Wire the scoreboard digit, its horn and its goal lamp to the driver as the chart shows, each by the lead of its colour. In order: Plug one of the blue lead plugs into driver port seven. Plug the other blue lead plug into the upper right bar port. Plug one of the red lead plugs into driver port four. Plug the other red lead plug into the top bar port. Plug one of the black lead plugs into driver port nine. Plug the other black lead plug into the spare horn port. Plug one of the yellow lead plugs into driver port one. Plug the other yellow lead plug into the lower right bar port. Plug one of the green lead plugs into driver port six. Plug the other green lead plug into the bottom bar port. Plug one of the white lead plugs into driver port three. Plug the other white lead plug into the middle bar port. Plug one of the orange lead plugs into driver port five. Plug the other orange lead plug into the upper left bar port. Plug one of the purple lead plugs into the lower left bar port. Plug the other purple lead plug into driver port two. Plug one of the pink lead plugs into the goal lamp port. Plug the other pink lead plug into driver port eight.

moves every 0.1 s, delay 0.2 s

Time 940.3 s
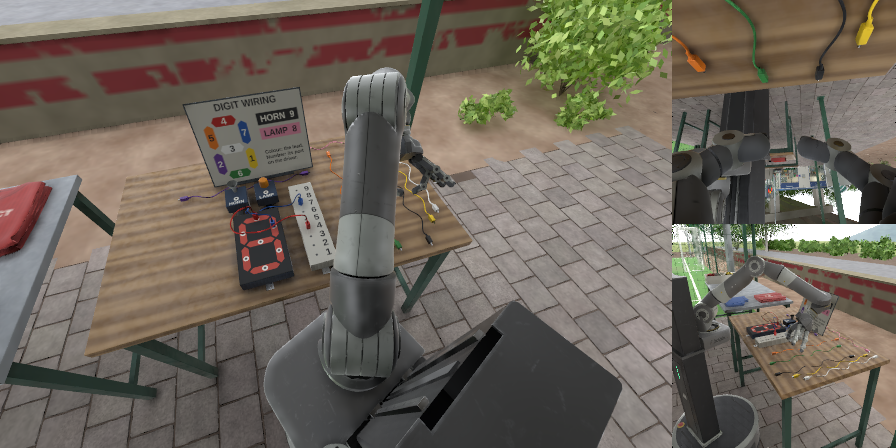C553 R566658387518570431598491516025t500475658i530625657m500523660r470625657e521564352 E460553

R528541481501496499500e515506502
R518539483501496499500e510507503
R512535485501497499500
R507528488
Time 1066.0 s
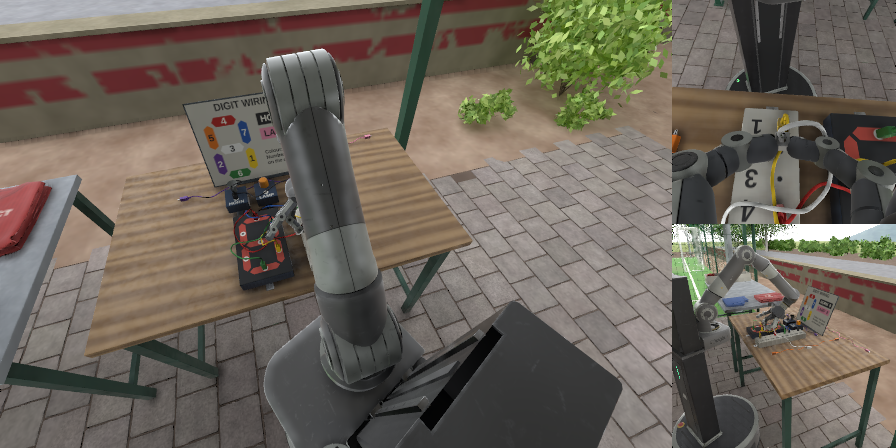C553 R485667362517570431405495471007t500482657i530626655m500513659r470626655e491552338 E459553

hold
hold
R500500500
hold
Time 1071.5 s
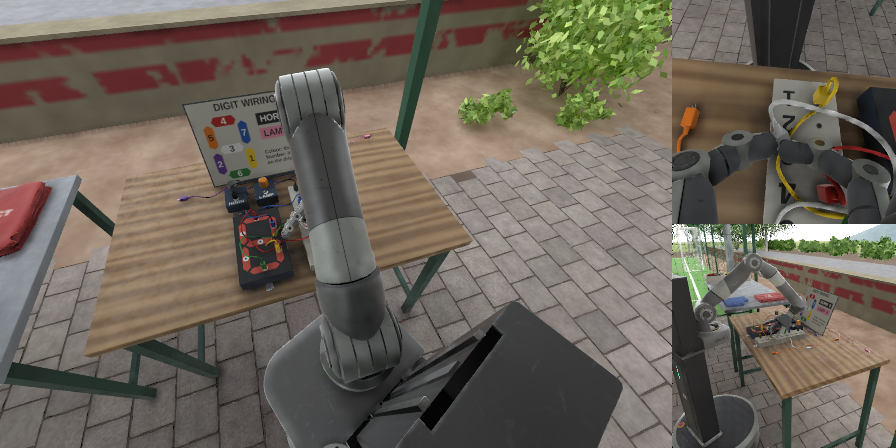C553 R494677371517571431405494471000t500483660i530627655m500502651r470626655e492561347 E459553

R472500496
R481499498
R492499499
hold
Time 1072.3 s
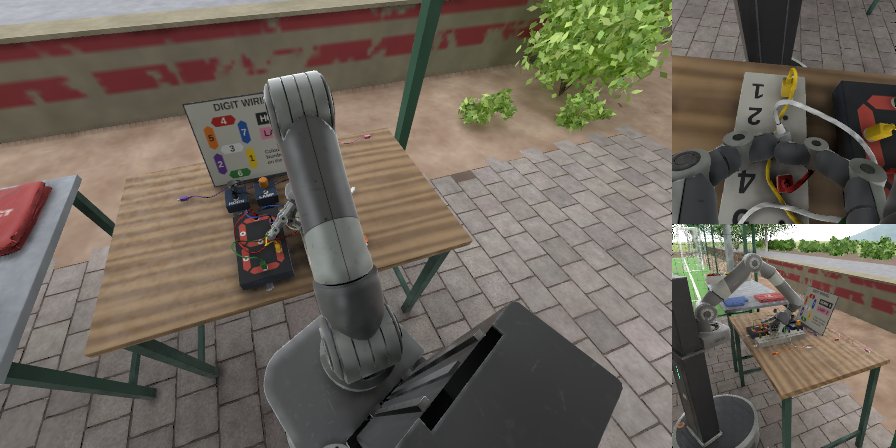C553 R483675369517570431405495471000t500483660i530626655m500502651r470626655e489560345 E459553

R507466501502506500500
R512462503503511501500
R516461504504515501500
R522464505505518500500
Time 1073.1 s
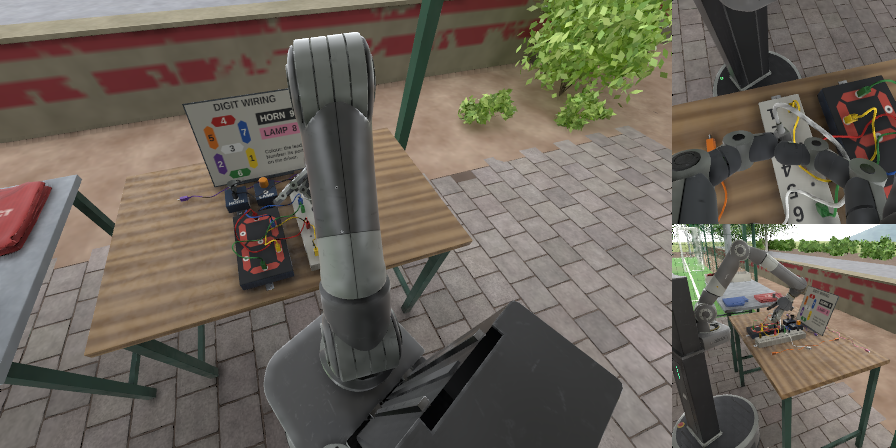C553 R497646373491579440401496509000t500483660i530626655m500502651r470626655e503542329 E460553

R540487509507523498500
R541491509507524497500
R541494509507525496500
R542497509507525495500
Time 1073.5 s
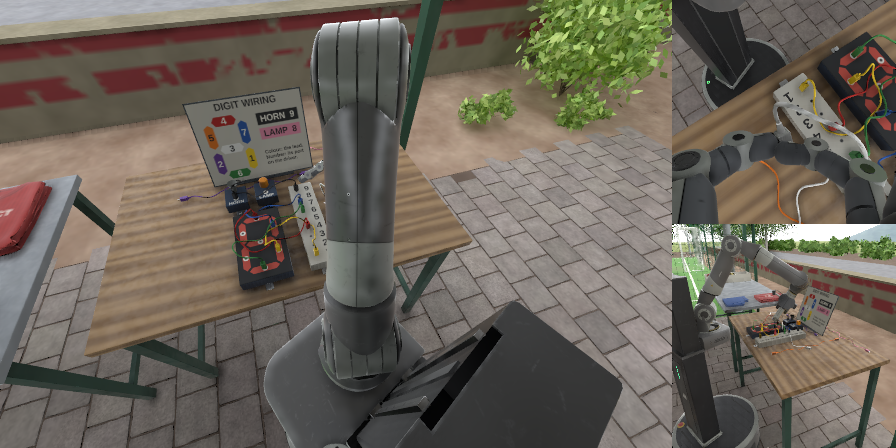C553 R515640377474586455410496544000t500483660i530626655m500502651r470626655e511538322 E459553

R542500509506525494500
R541503509506526493500
R540507509505526492500
R539511508505525492500
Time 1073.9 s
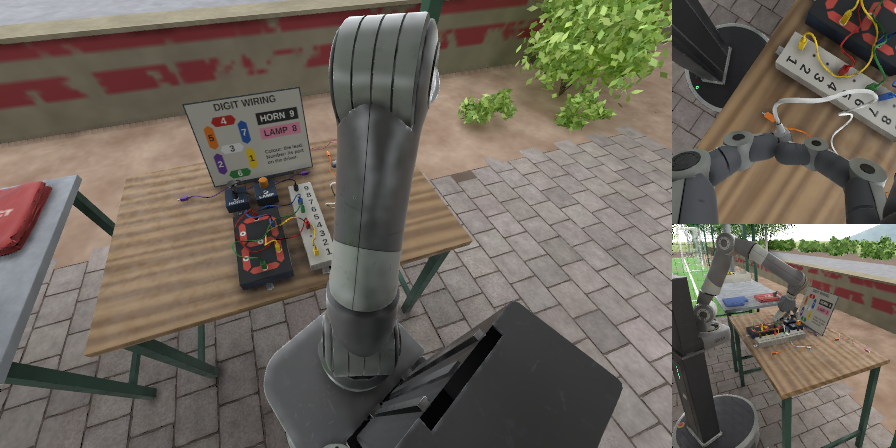C553 R533640382468592476435498576000t500483660i530626655m500502651r470626655e516536318 E459553

R537516509504524492500e500501503
R533522508503524492500
R529527508502524492500
R526531506502523491500
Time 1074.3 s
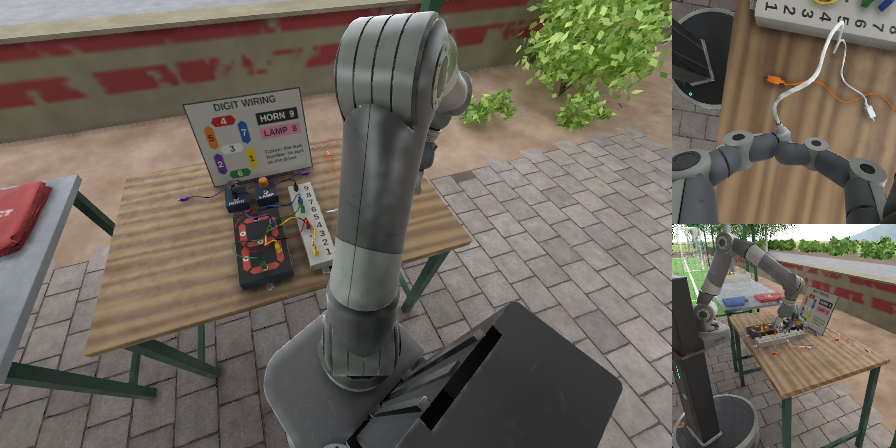C553 R550647386473596492469499595000t500483660i530626655m500502651r470626655e517537320 E459553

R522535505501522491500
R517538504501520492500
R512540504500519493500
R508539503499517493500
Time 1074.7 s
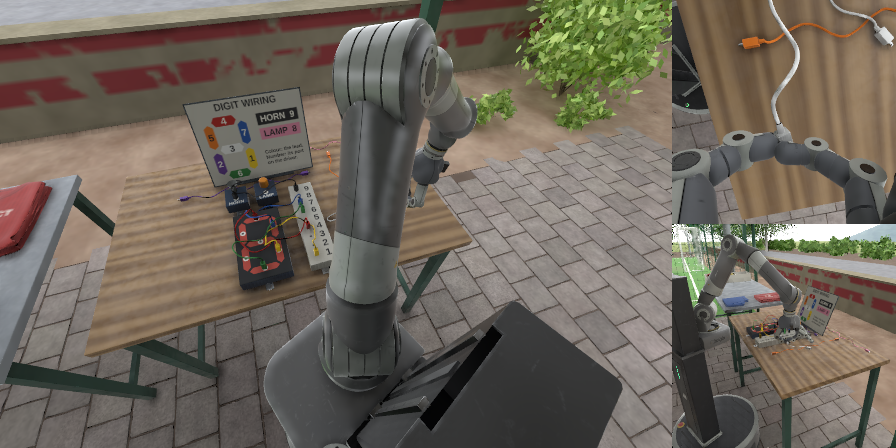C553 R561662388483599501503500600000t500483660i530626655m500502651r470626655e517541326 E460553

R504537501499514494500
R502531501500511495500
R500527500500508497500
R499522500500504498500
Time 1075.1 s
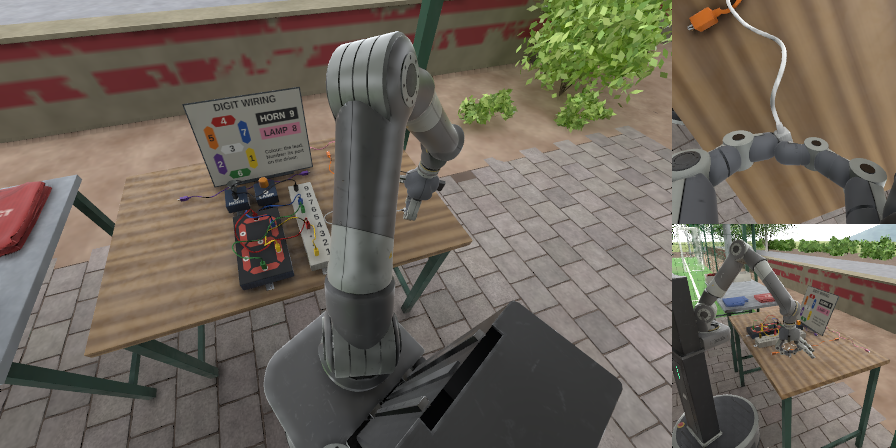C553 R564678389492600502526500597000t500483660i530626655m500502651r470626655e514547335 E460553

R500516500500502499500
R500508500
R499502500
R499500500
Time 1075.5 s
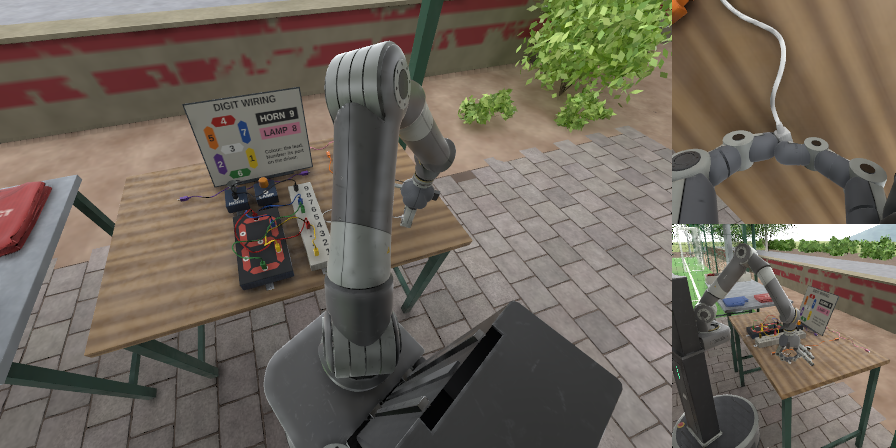C553 R564685389493600502531500595000t500483660i530626655m500502651r470626655e514550339 E459553

hold
hold
R500502500
R500505500
R500506500
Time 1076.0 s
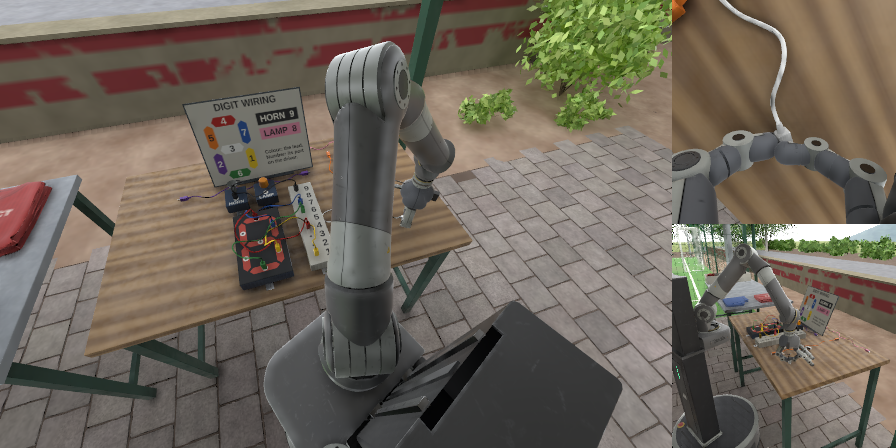C553 R564686389493600502530500595000t500483660i530626655m500502651r470626655e514550340 E459553

R500506500
R500505499
R500505500
R500505500
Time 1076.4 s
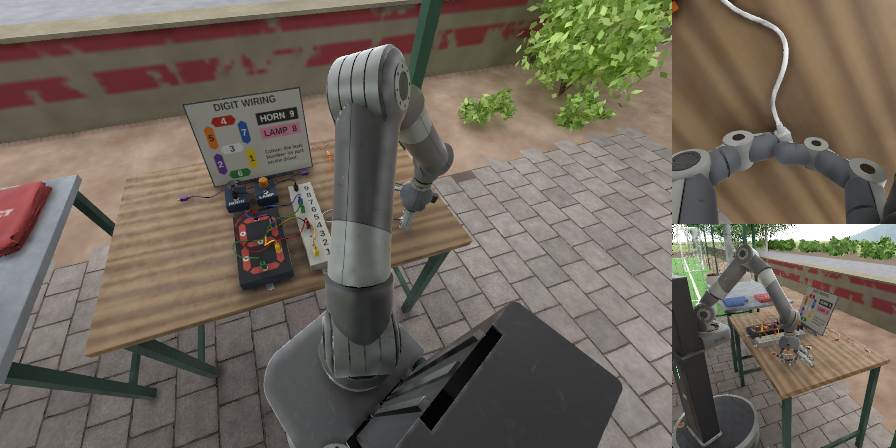C553 R564688389493600502530500595000t500483660i530626655m500502651r470626655e515551341 E459553

R500505500
R500504500
R500503500
R500502500
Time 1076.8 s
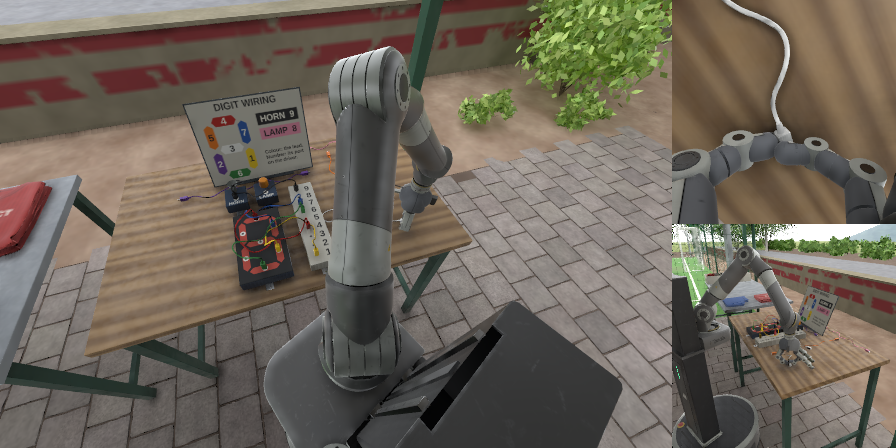C553 R564691389493600502530500595000t500483660i530626655m500502650r470626655e515552342 E459553

hold
hold
hold
Rt500498498i500498501m500510508r500499502
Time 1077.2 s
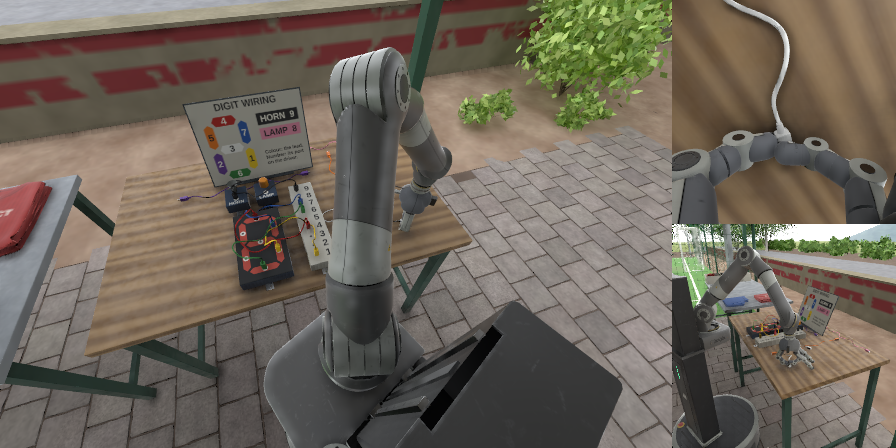C553 R564691389493600502530500595000t500483660i530626655m500502650r470626655e515553342 E459553

Rt500492499m500521510
Ri500499501m500523510
Rt500494499m500519506
Rm500515505
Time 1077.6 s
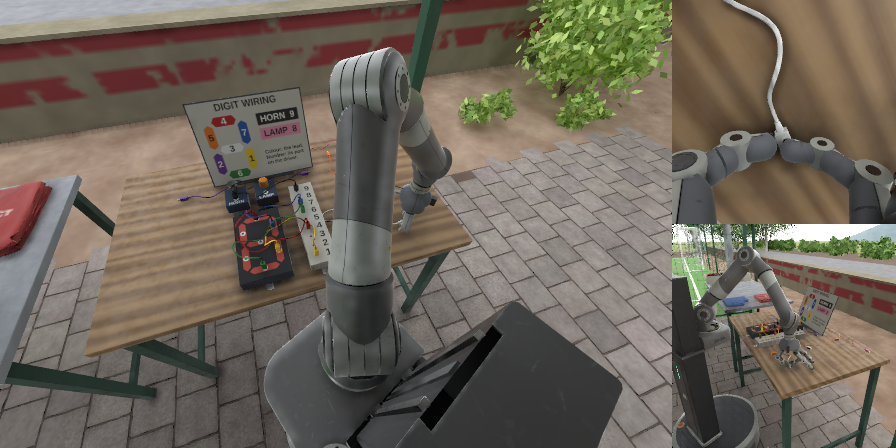C553 R564691389493600502530500595012t500478659i530625657m500514656r470626656e515552342 E459553

Rm500512505
Rm500509505
Rm500499500
Rm500495499
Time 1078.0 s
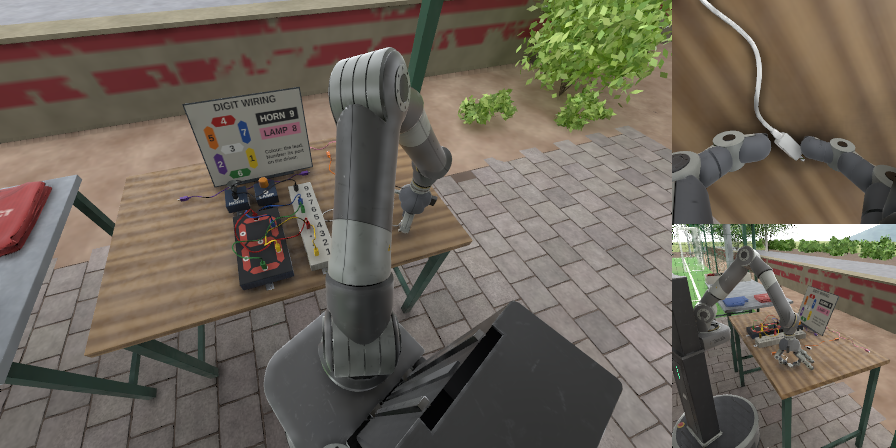C553 R564691389493600502530500595030t500475657i530625657m500529661r470625657e515553342 E459553

Rm500494498
hold
Rt500503499i500498502m500495497r500498501
Rt500506497i500494505m500491495r500494505
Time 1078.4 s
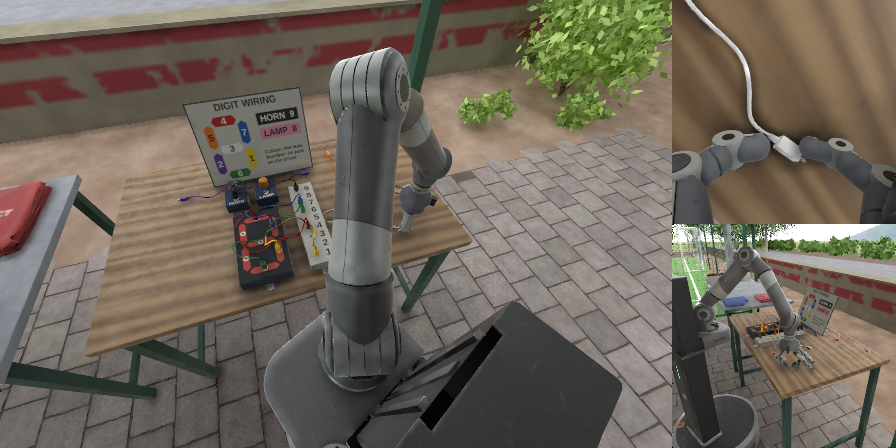C553 R564691389493600502530500595026t500475658i530625657m500524660r470625657e516553342 E459553

R500498500t500506498i500493506r500493506
R500490499500497500500i500493506m500495498r500492506
R500484499501493501500t500501501i500492506m500500502r500492506
R501488499501485502500i500492506m500503503r500492506e506495493
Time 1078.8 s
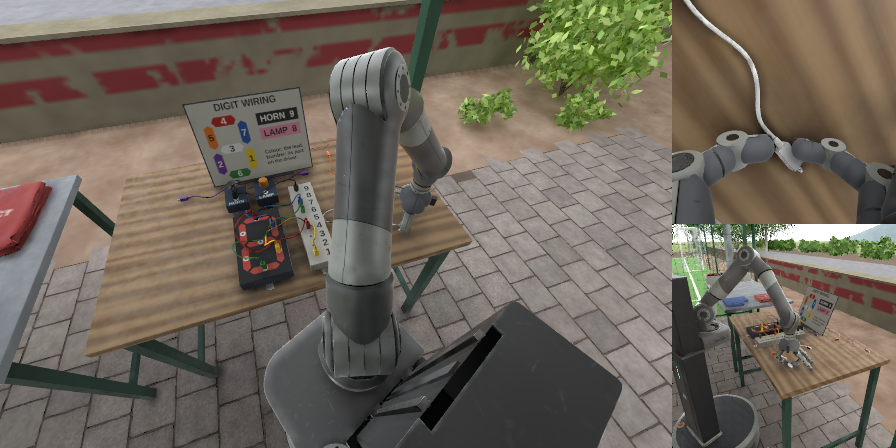C553 R564689389493600502529500596013t500480656i530619662m500516656r470618662e515552341 E459553

R501495500501477504500i500496503m500502502r500492505e512499497
R501498501501473505500t500501500i500498501m500500501
R502497501500471505500r500497502
R501497500499470506500t500495501i500511491m500505502r500514490
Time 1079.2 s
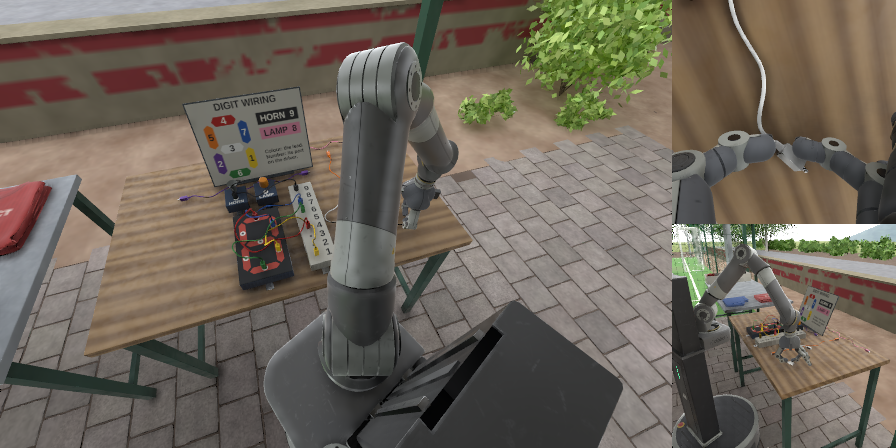C553 R564686389487599501497499600015t500480657i530612667m500518659r470608669e520550339 E460553

R500498501499470506500i500513489m500505501
R500499501499477504500i500512491r500514489
R500500500
hold
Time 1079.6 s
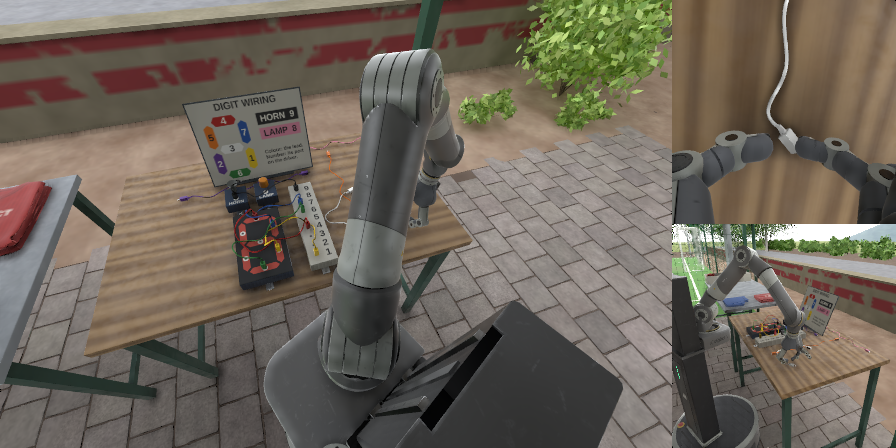C553 R564685389481598493456498590023t500476658i530623659m500522660r470621660e527552340 E459553

R500500500500499500500
R500499500500492501500
R500499500499484503500
R501499500498477504500
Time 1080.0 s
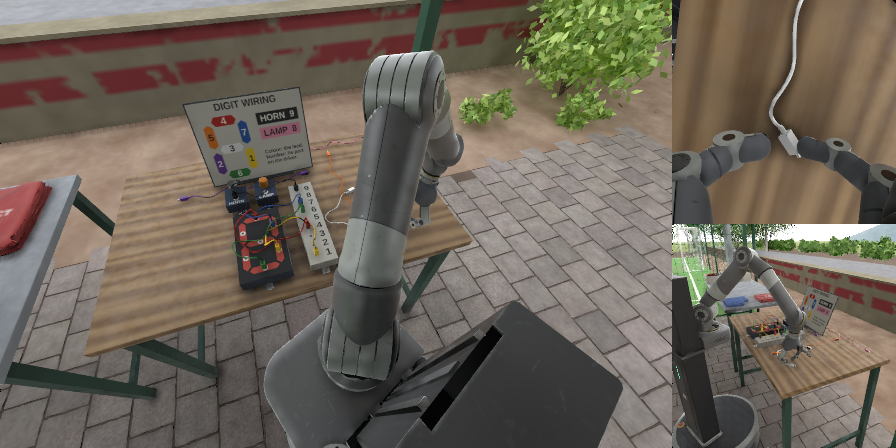C553 R564685389481598491449498586024t500475658i530625657m500523660r470624657e528552340 E459553

R500498501497473505500
R500498501496471504500
R499499501496470504500
R499499501496470503500
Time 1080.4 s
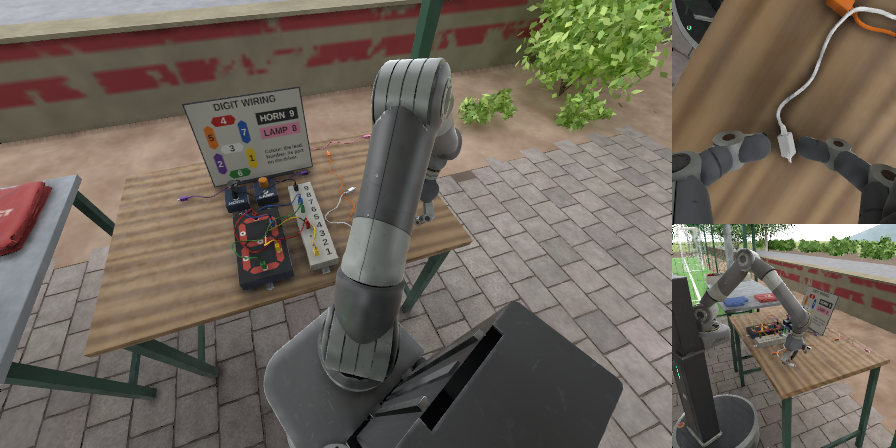C553 R565684389481596479420497559024t500475658i530625657m500523660r470624657e531555342 E459553

R499499501495470502500
R499498501495470502500
R499499501495471502500
R499499501495471501500
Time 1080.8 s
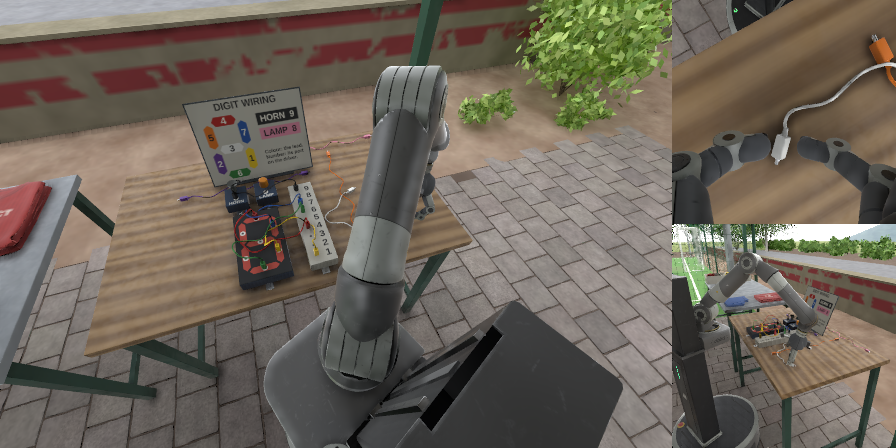C553 R564683389490593465401495516024t500475658i530625657m500523660r470624657e531559346 E459553

R498499501494470500500
R497499500494470499500
R498499500495470498500
R498498499495470498500e480496500
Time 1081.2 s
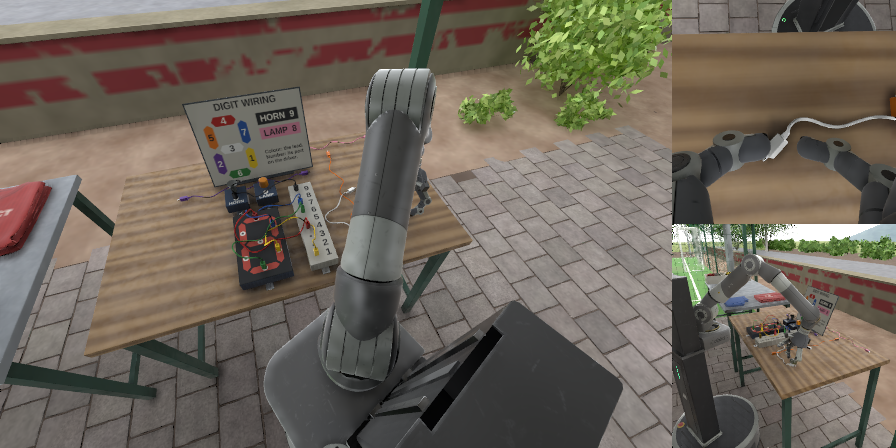C553 R564683389507590457405494470024t500475658i530625657m500523660r470624657e527560348 E460553

R497498499495471498500
R498498499496470497500
R498498499496470496500
R497499498496471496500
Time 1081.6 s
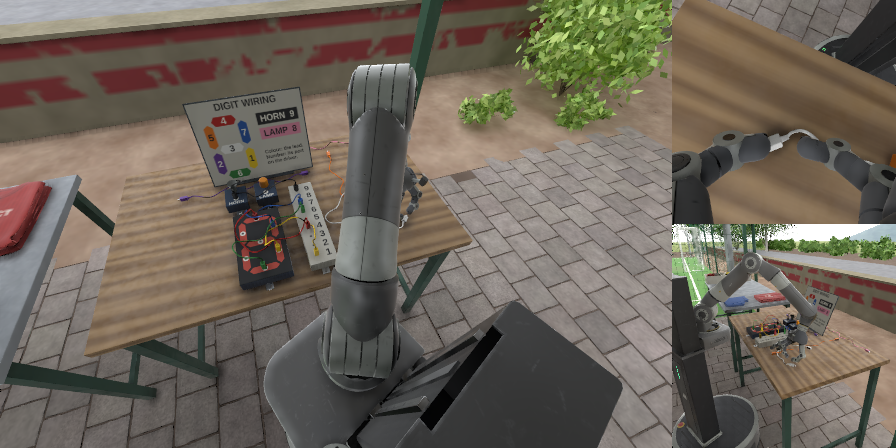C553 R564682389530586460429493430024t500475658i530625657m500523660r470624657e519557346 E460553

R497499498497470496500
R498499498497470495500
R498498497498470495500
R498498498499470495500
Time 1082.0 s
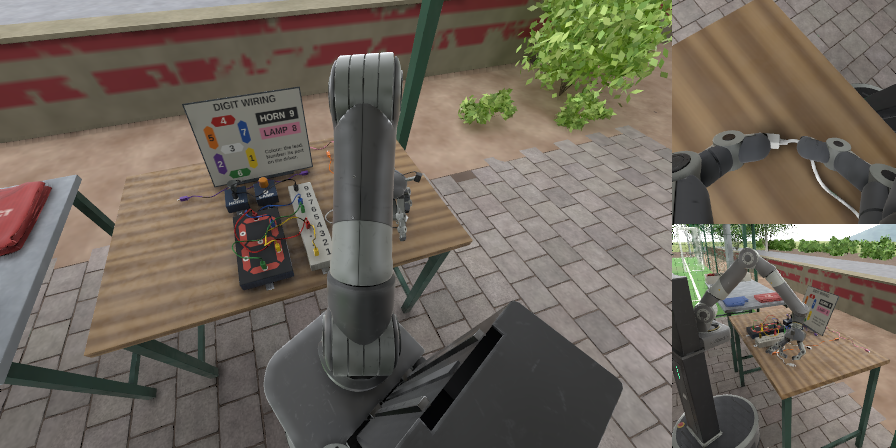C553 R563681389552582475467491406024t500475658i530625657m500523660r470624657e512552342 E459553

R499498497499471494500
R499500496500471494500
R499501496500471494500
R500501496501474495500
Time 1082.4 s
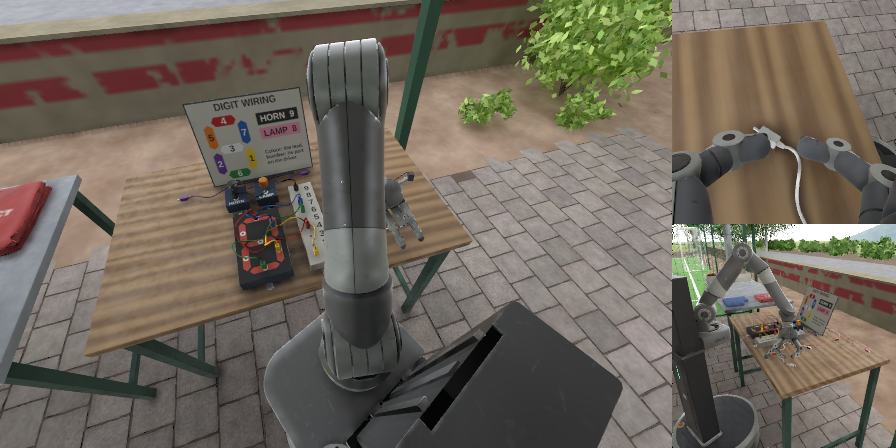C553 R563681388564577501513491401024t500475658i530625657m500523660r470624657e505546334 E459553

R500501497501478496500
R501501498501480497500
R501502498501483497500
R501502498501485497500
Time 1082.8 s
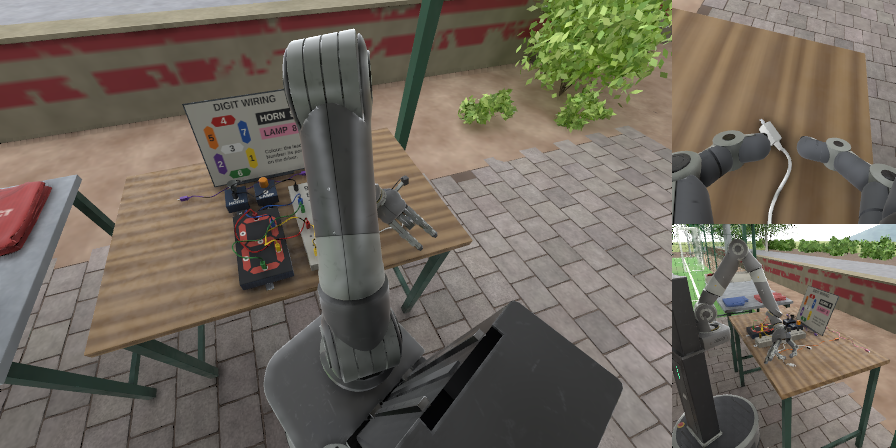C553 R563681387564573525547489412024t500475658i530625657m500523660r470624657e500543329 E459553

R503505500501489498500
R504509502501494499500e502506509
R503508502e499506508
R500503501501499500500e500502503
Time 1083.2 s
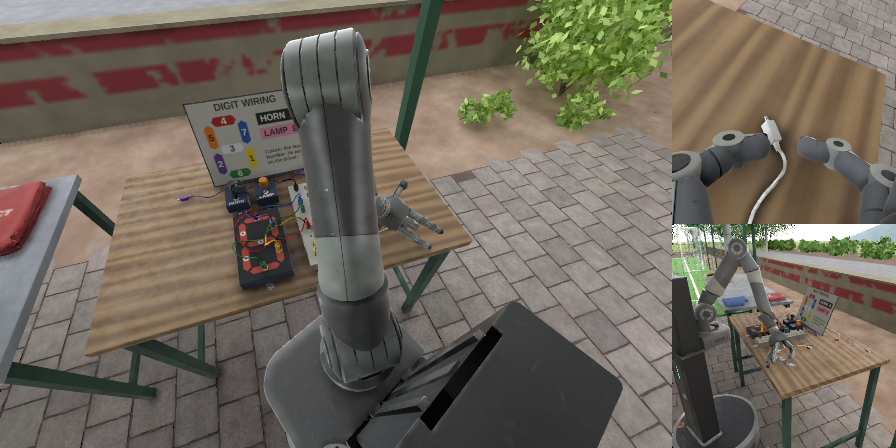C553 R564684388561571537561489421024t500475658i530625657m500523660r470624657e500544331 E459553

hold
hold
R502502502499494500500
R503504504499488500500
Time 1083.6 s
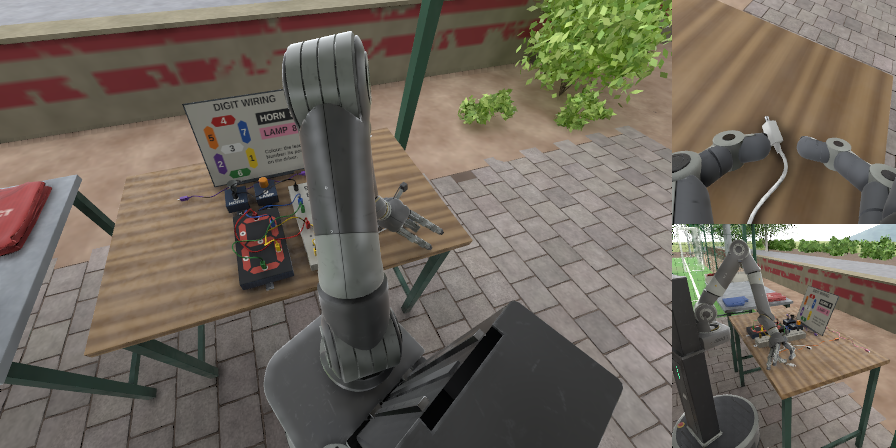C553 R564685388560570538562489422024t500475658i530625657m500523660r470624657e500545331 E459553

R503504503500487500500
R501503502500488501500e525496497
R501502501500489501500e529495495
R502502500500489501500e532496495
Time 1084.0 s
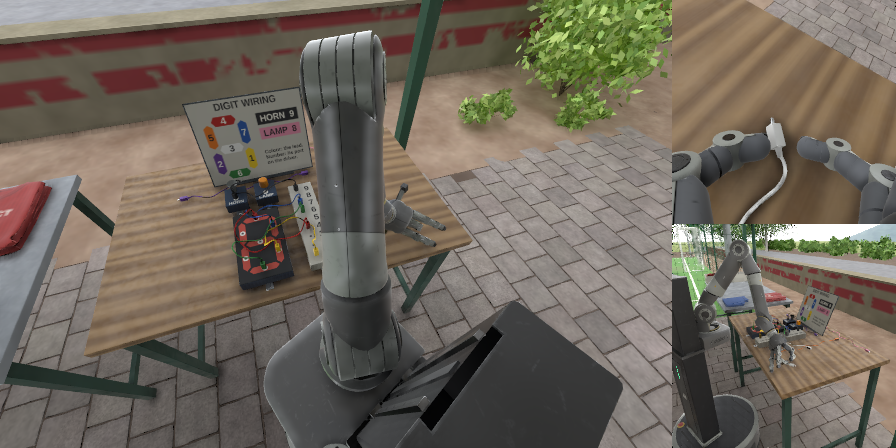C553 R565686389552571547575489435024t500475658i530625657m500523660r470624657e509544331 E459553

R501503501499490501500e537497494
R500504501499493500500e539499494
R500504500500495500500e539501493
R501501501501496501500e539501490
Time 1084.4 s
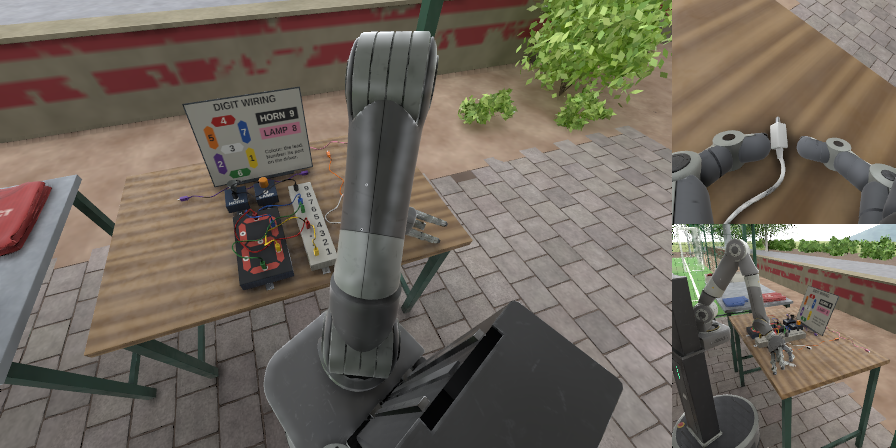C553 R565688390545572553583488446024t500475658i530625657m500523660r470624657e524543329 E459553

R501502501500496501500e539503489
R501504500499496501500e541506489
R500504501500496500500e542508488
R501501503501496500500e541509485
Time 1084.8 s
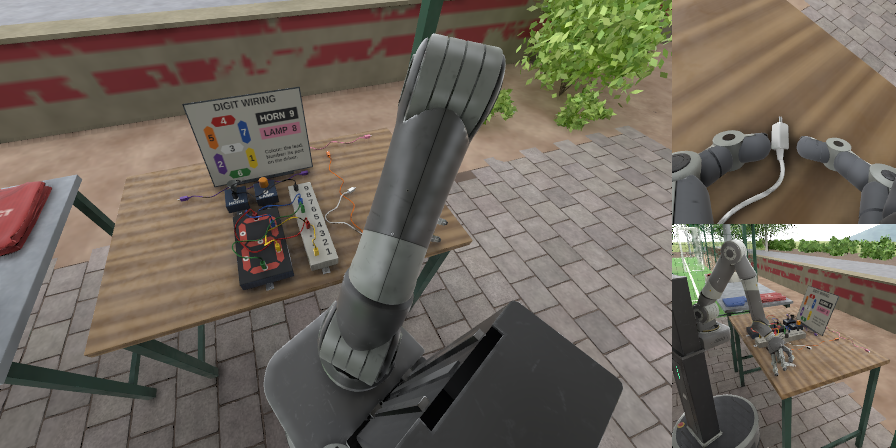C553 R565689390541572555586488451024t500475658i530625657m500523660r470624657e541544325 E459553

R502502503e535510489
R502505502e528511496
R500506501e517509499
Re506504500
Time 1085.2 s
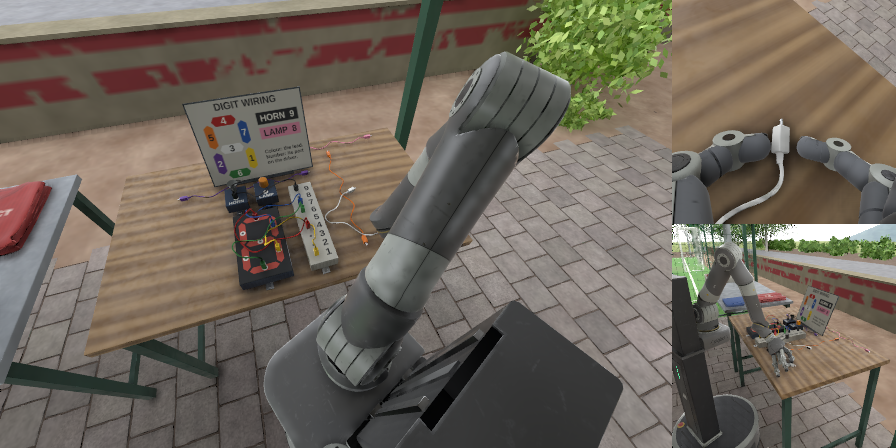C553 R566691391540572557588488454024t500475658i530625657m500523660r470624657e556549321 E459553

hold
hold
hold
R500500500
R500501500
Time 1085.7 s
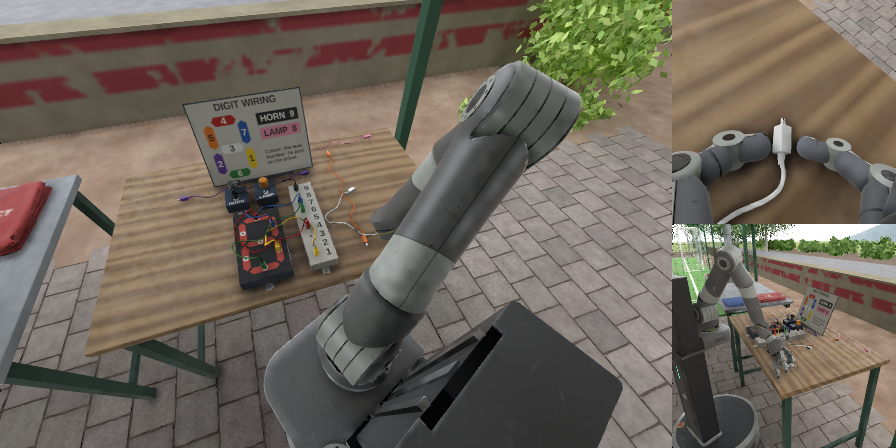C553 R566691391539572557588489454024t500475658i530625657m500523660r470624657e557550321 E459553

Re506503499
R500502500
Re508505499
R500500500e500500500
hold
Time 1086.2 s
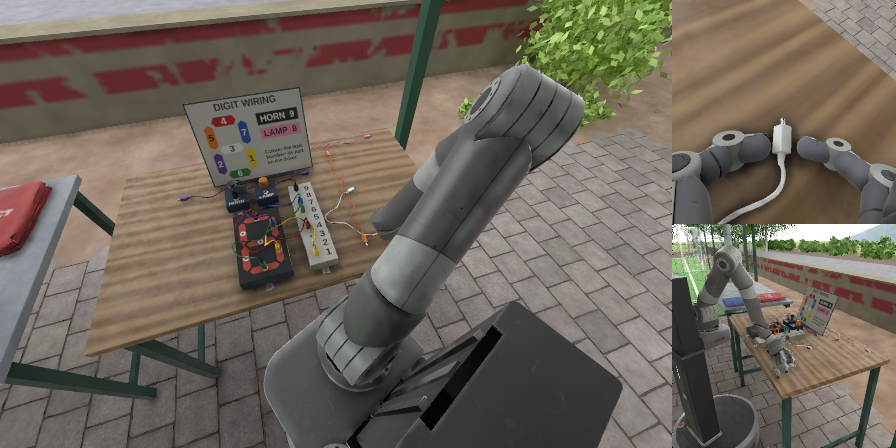C553 R566691392540572558588489454024t500475657i530625657m500523660r470625657e560551320 E459553

hold
hold
hold
hold
Rt500503500m500498500
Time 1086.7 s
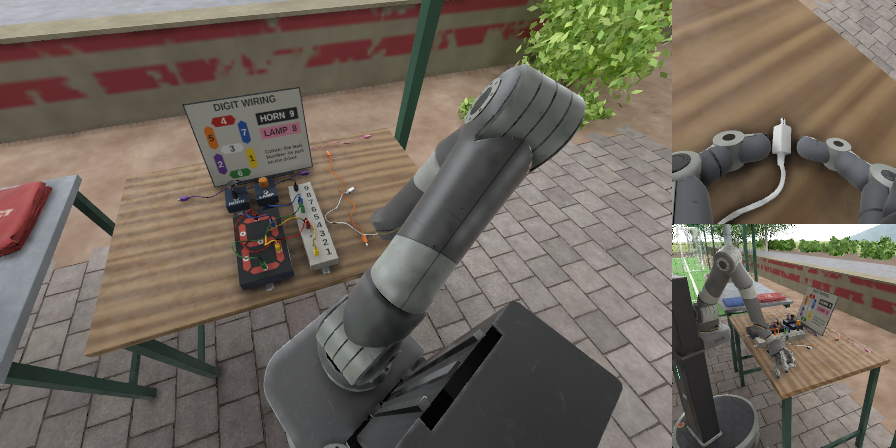C553 R566691391539572558588489454023t500475658i530625657m500522660r470625657e559550320 E459553

Rt500506500m500495500
hold
Rm500495500
Rt500503500m500495500
Rt500499500m500497499
Rt500507495i500496504m500485491r500495504
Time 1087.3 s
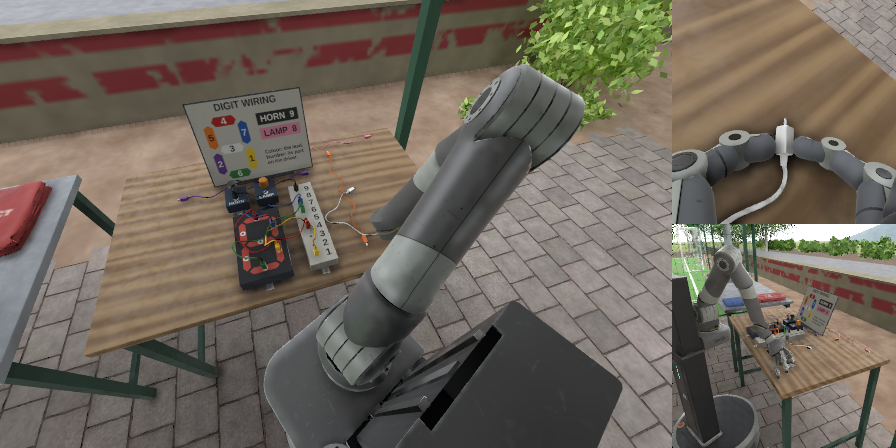C553 R566692391539572557588489454014t500480658i530625657m500518660r470625657e559550320 E459553

Rt500515490i500493506m500474482r500493506
Rt500520487i500493506m500469477r500493506
Rt500522485i500492506m500466474r500492506
Ri500492506r500492506
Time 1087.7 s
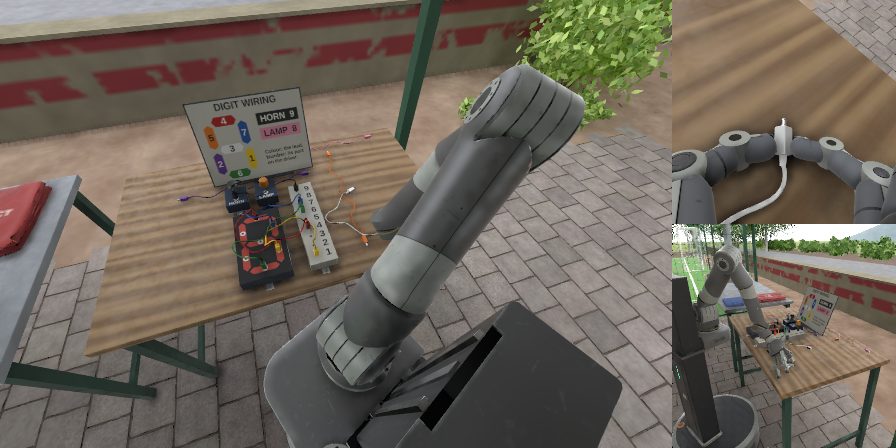C553 R566691391540572557588488454012t500481657i530619662m500516659r470622659e559550320 E459553

Rt500524484i500492506m500464473
Ri500492505r500492506
Ri500505496r500504496
Ri500516487r500512490
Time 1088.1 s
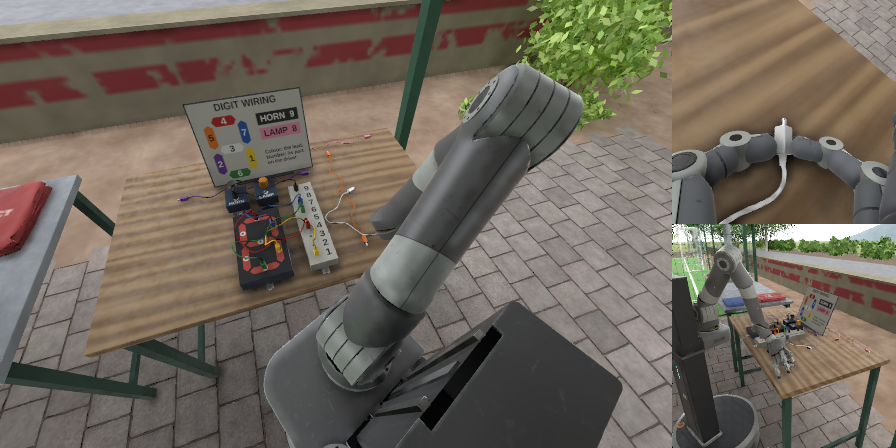C553 R566691391540572557588488454011t500481658i530610668m500516660r470619661e558550321 E459553

Rm500463471r500513488
hold
Rr500501499
Rr500497503
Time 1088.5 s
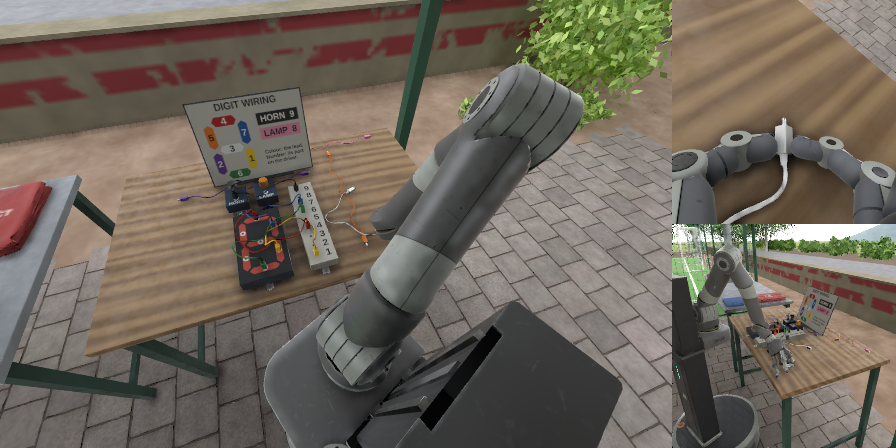C553 R566691391540572557588488454011t500482658i530625657m500517661r470630651e559550320 E459553

Rr500496504
hold
hold
hold
Rt500516490m500469479
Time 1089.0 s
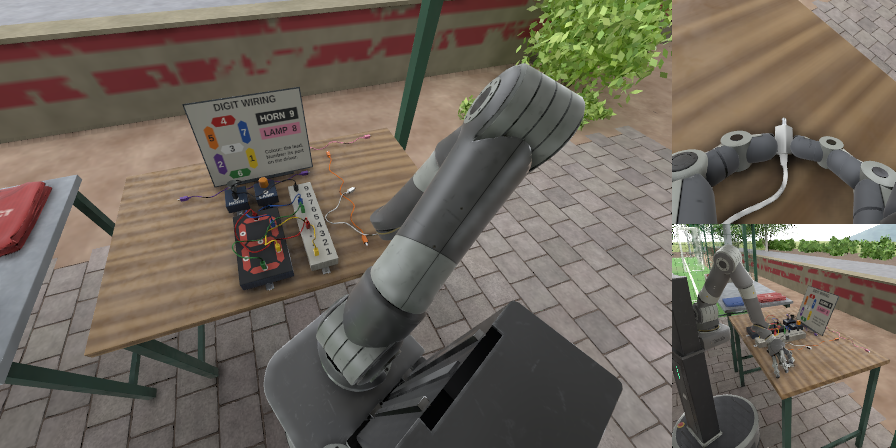C553 R566691391539572557588489454011t500482658i530626656m500517661r470626655e559550320 E459553

Rt500515491m500475485
R501502500e507504498
R502502500e513506495
R503502499e514506495
R504503499t500511494m500479488e514506495
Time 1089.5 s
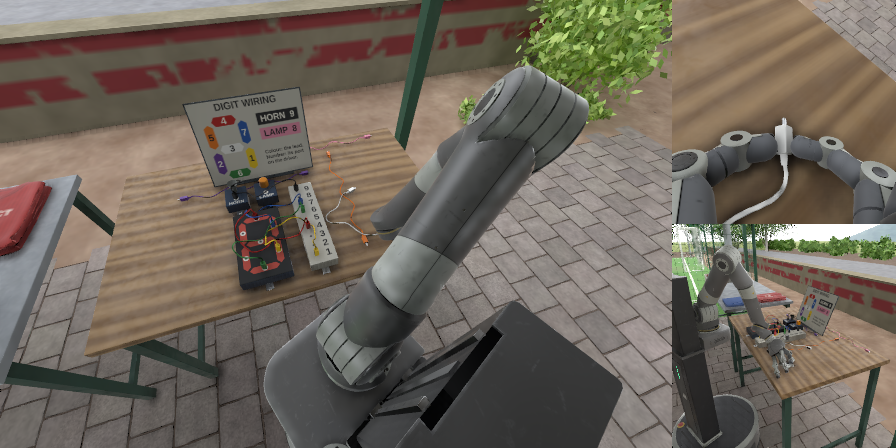C553 R566691391539572558588489454011t500481658i530626656m500516661r470626655e561551319 E460553

R504503498e513506495
R504502498e512506495
Re507504497
R501501500
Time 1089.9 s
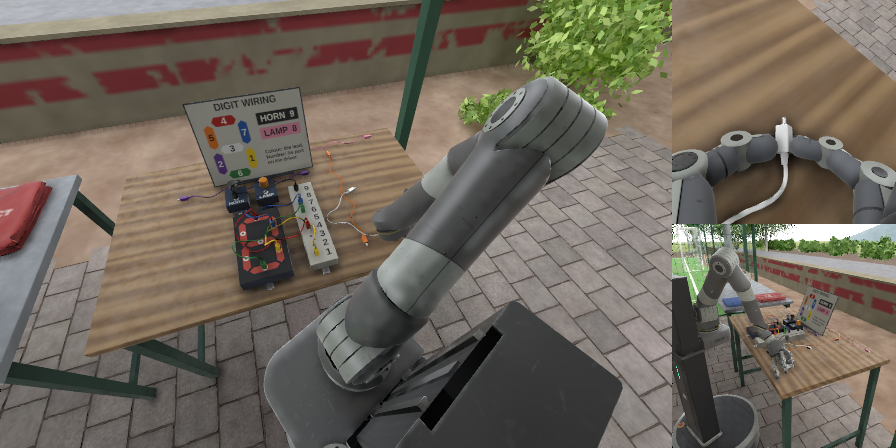C553 R567692391539572557588489454008t500483656i530626656m500514660r470626655e566553317 E459553

hold
Rt500506497m500488494
Rt500502500i500498502m500493497r500497503
R500500500t500511495i500493506m500479487r500494505
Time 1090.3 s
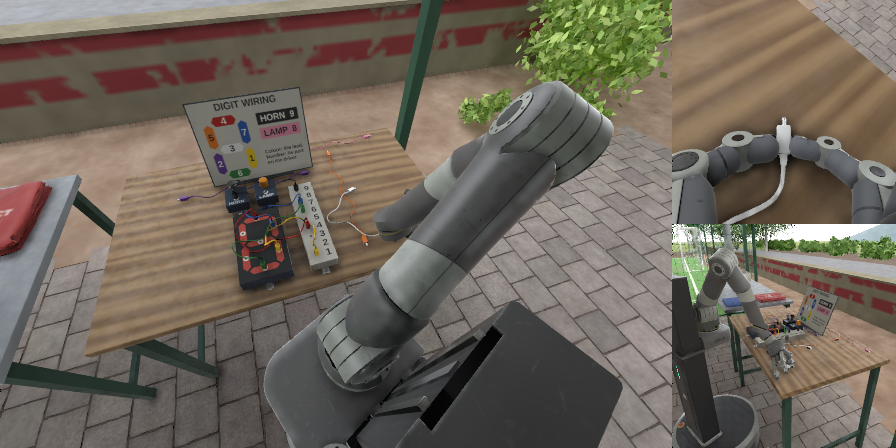C553 R567692391539572557588489454008t500483656i530626656m500514660r470626655e567553316 E459553

Rt500519488m500467474r500493506
Rt500522485i500493506m500463469r500493506
Rt500522486i500492506r500492506
Rt500522486i500492506m500463470
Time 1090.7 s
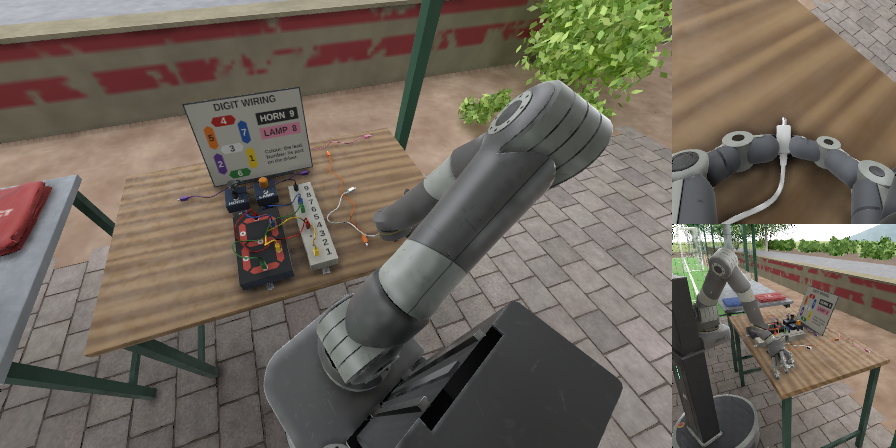C553 R567692391540572557588488454007t500483656i530619661m500514660r470623658e566553316 E459553

Ri500492506r500492506
Ri500509493r500505495
Ri500514488r500510491
Ri500513489r500511490
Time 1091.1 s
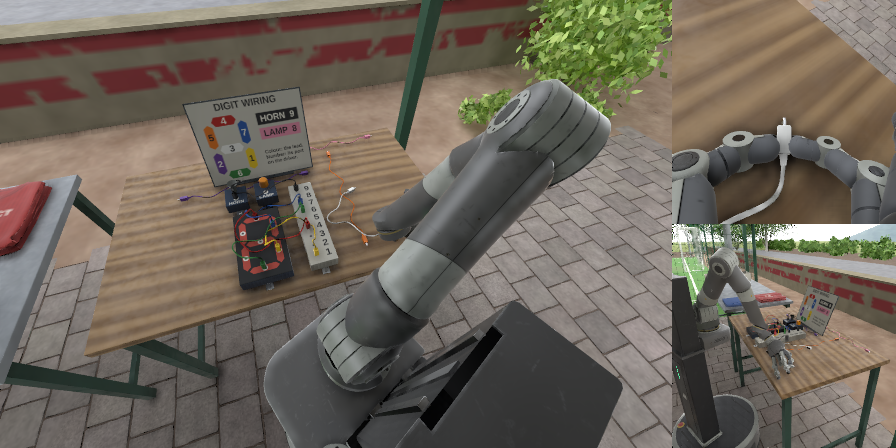C553 R567692391540572557588487454007t500484656i530613666m500514661r470621659e566553317 E459553

hold
Rr500499501
Rr500495505
hold
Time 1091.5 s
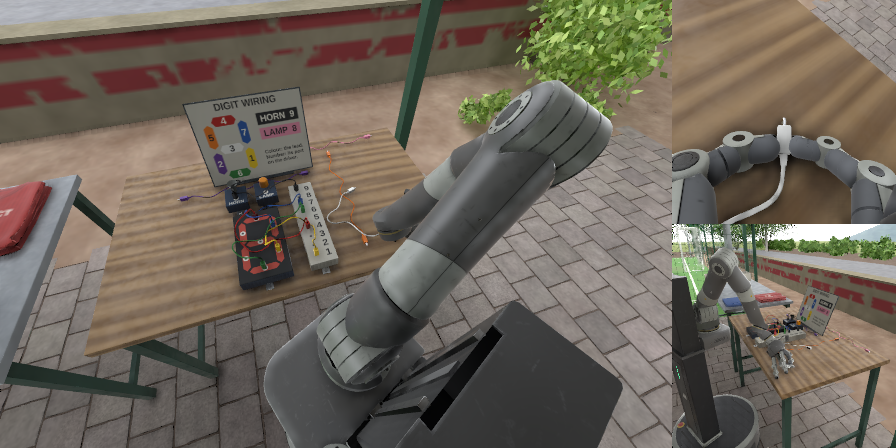C553 R567692391539572557588488454007t500484656i530626656m500514661r470631650e567553316 E459553

hold
hold
hold
R497489494501501501500e482484495
R494477488501505502500e469472487
